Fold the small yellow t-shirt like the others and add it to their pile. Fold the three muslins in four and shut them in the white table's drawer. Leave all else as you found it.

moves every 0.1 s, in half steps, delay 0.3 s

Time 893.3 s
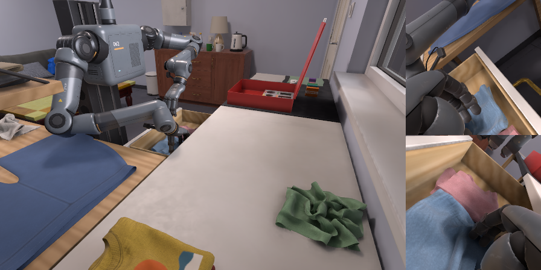C528 R478630462503600506541494591076t517496623i527588625m506589625r484588621e381582425 L470600498500600500540500592029t516476624i526430624m506431625r485430621e493535606

Rt500491500i501506500m500502501r500501500
Rt500478500i501514501m500509501r499508500
Rt500476499
Rt500480498
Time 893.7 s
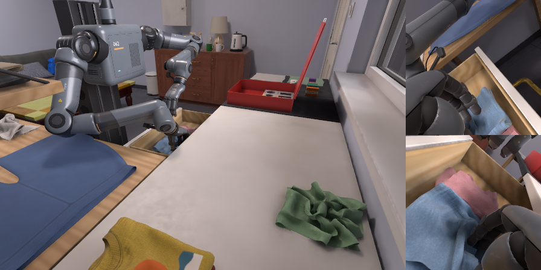C528 R478630462503600506541494591040t517522623i526576624m506581624r484581621e381582425 L470600498500600500540500592029t516476624i526430624m506431625r485430621e493535606

Rt500487498
Rt500493499
Rt500498500
Rt500501501
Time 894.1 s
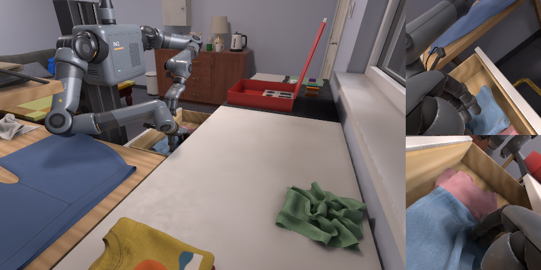C528 R478630462503600506541493591076t517497623i527590625m506590625r484590621e382582425 L470600498500600500540500592029t516476624i526430624m506431625r485430621e493535606

Rt500503501
R500496500t500505501
R500486500t500506501
R500476500503498501500t500506500
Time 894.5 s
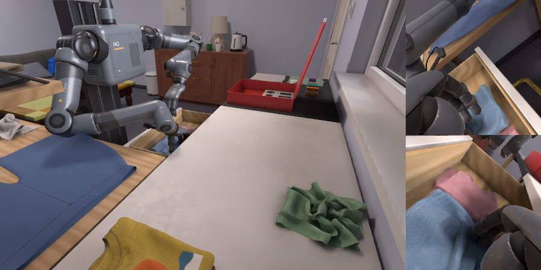C528 R478630462503600506541493591078t517495623i527590625m506590625r484590621e382582425 L470600498500600500540500592029t516476624i526430624m506431625r485430621e493535606

R499470498t500505500
R500466496i500498500m500497500r500497500
R499456491502504499500t500503501i500501500m500499500r500495500
R500444484503506498500t500511501i500496500m500496500r501494500
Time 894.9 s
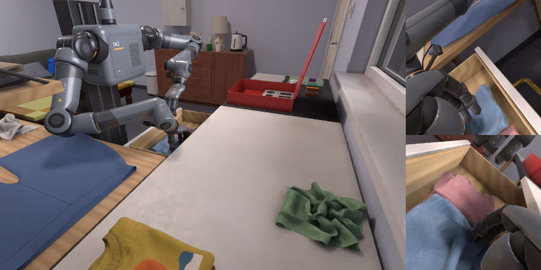C528 R477625462503600507540493591071t517502623i527590625m506590625r484590621e382581424 L470600498500600500540500592029t516476624i526430624m506431625r485430621e493535606

R498440480504506500500t500504500i500499500r500498500
R498440480503506501500i499494500m500495500r500495500
R499440482503506501500t500501500i500497500m500495500
R501448486502504499500t500503500
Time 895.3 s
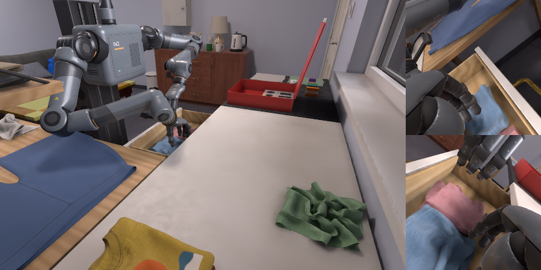C528 R477614459504600509543491590061t517509624i527587625m506586625r484585621e381579421 L470600498500600500540500592029t516476624i526430624m506431625r485430621e493535606

R501472490502502499500t500504500i500497500
R501492497t500499500i500501500
Rt500509499i500495499m500496499
Rt500501500i500498500m500499500
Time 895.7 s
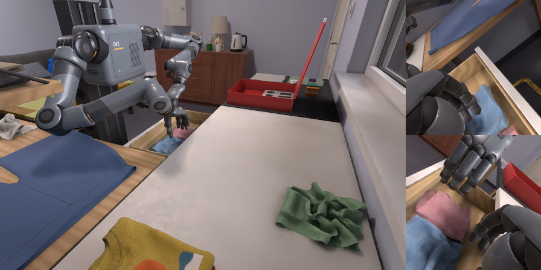C528 R477603456505599510546489588055t517511624i527584625m506582625r484581621e380576418 L470600498500600500540500592029t516476624i526430624m506431625r485430621e493535606

R501494497500504500500t500508499i500496499m500497499r500498500 L505494501500498500500t500501500i500499500m500499500r500499500
R505472485502514499500t500499500i500499500m500500501 L523476503496492500500
R510454473503522498500t500501500i500497500m500498500r500497500 L541462506494488501500t500502500i500498500m500498500r500498500
R512448469505524497500t500503500 L546456507492486502500i500499500
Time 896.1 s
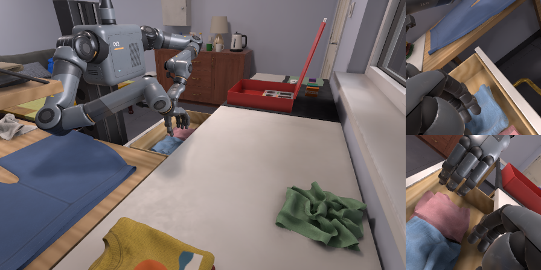C528 R477603456505599510547489588048t517515624i527580625m506580624r484581621e380576418 L470600498500600500539500592029t516476624i526430624m506430625r485430621e493535606

R512448469504524495500t500499500i500499500m500499500r500499500e493500500 L545456505492486502500t501502500i500498500m500498500r500498500
R512448469504524495500t500502500i500498500m500499500r500498500e496500500 L547456504492486502500
R514452468503526498500t501511498i499493499m500496499r500496500e497498499 L545460505494484501500t500502500
R519468465502530496500t500502500i500497500m500497500r500497500 L539472502496484500500t500501500m500499500
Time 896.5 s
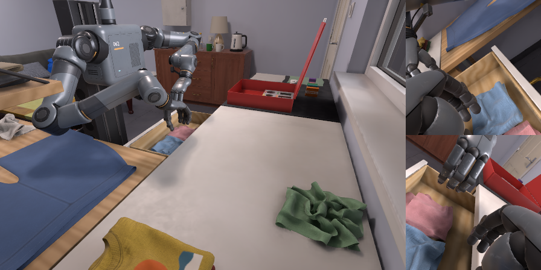C528 R480592450509599512561485578044t517517623i526578625m506578624r485578621e378575418 L480591499499600494530506595033t516478624i526428624m506428625r485428621e490528612

R524482462501532495500t500506500i500496500m500497500r500497500 L534486498498484501500t500501500r500499500
R527488460501534495500t499496501i500501501m500500501r500499500 L533492497498482501500
R528488462501536495500t500499500i500499500r500497500 L530492496500482500500t500501500i500499500m500499500
R528488462501536495500t500507498i500495499m500497499 L531490498499482498500
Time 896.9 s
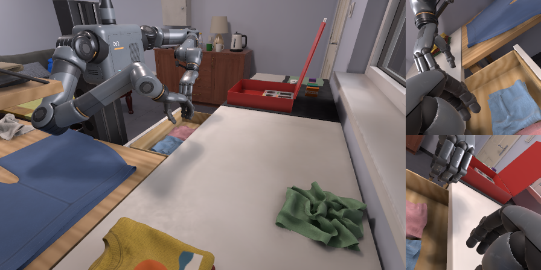C528 R484584442515598511576481562036t517522623i526574625m506575624r485575621e378575418 L488584499498600491518510598036t517479624i526427624m506427625r485427621e488524615

R528488462500534496500t500502500i500497500m500496500r500497500 L531490498497482499500
R528488462499534494500t500505499i500496499m500498499r500498500 L531490498498482501500
R528488462499534494500t500496501i500501500m500500501r500499500 L531490498500482500500t500501500r500499500
R528488462501536495500t500499500i500499500m500499500r500498500 L530490496499482498500
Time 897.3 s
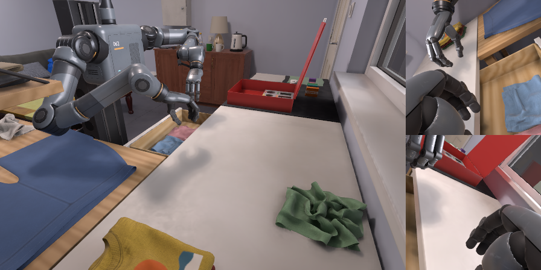C528 R490581433521597507589478539029t517526622i526570624m506572624r485572621e378577419 L495582498500599489504511599037t517480624i526426625m506426625r485426621e488524615

R527488463501536495500t501509498i500495499m500497499r500497500 L529492499497482499500i500499500m500499500
R527488463501534495500t500501501i500499501m500497500 L531492498497482499500
R529488464500534496500t500502501i500498500m500496500r500497500 L531490498499484498500t500501500r500499500
R529488464499536494500i500499501m500496501 L531490498500484500500
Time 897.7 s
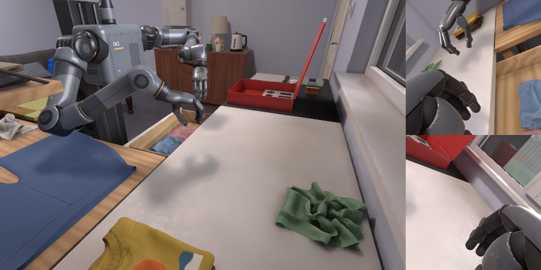C528 R497579424526596501596474513027t517526623i525568624m506571624r485569621e381579421 L502580498501599488490512599038t517481624i526426625m506426625r485425621e488524615

R528488462499536494500t501507498i500495499m500498499r500497500 L531488498498482501500t500501500i500499500m500499500
R528488462500534496500t500499500i500500501m500499500r500499500 L531488498497482499500
R529486464501534495500t499500500i500499500r500497500 L531490498499482498500t500501500
R529486464501534495500t500508498i500495498m500497499 L531492498499482498500
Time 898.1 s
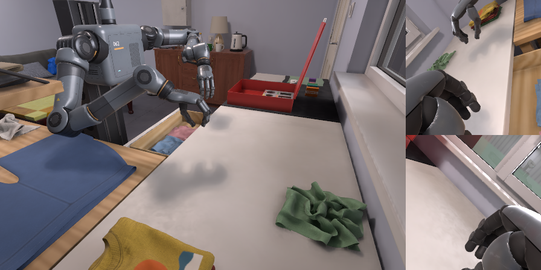C528 R503576416530595494594470487020t517529623i525565624m506566624r486566621e387581424 L509578497503599488477513597040t517481624i526425625m506425625r485425621e488525615

R525490468500530496500t500501501i500497500m500497501 L526492496498484501500
R515494482498518497500t501506499i500496499m500498500 L515496498
Rt500495501i500503501m500501500 L504498500
Rt500498501i500501501m500499500
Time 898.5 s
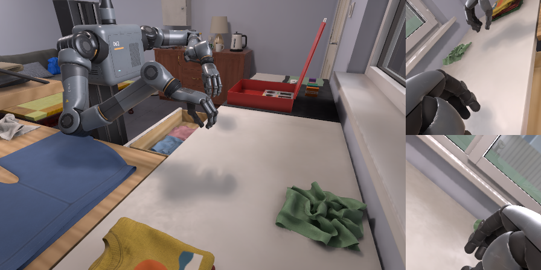C528 R509573407531594488587467464013t517534622i525562624m506564624r486563621e396582426 L516576496505599487465514593041t517482624i526425625m506424625r485425621e489526614

hold
Re497494490
Re484476465 Le500494500
R500502500e475458447
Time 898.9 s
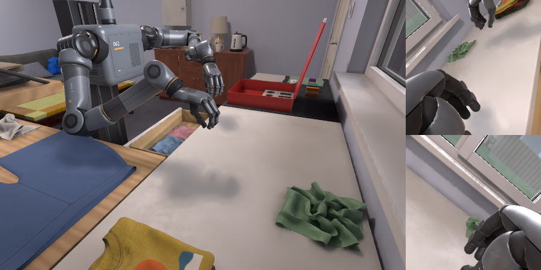C528 R510573407531594486586466462016t517531624i525563625m506564625r486563621e396582426 L516575496505599487464514592041t517482624i526425625m506424625r485425621e489526614

Re474448441
Re476442444
Re478440448
R498500501503498501500e481436453
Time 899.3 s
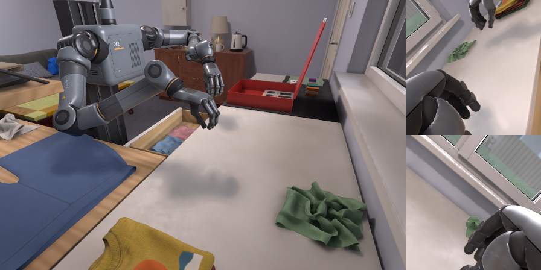C528 R510573406531594486586466462015t517531624i525563625m506563625r486563621e392575417 L516576496505599487464514592041t517482624i526425625m506424625r485425621e489526614

Re483434456
Re488430461
R499502498e491438470
R499500498500500500500e495464484
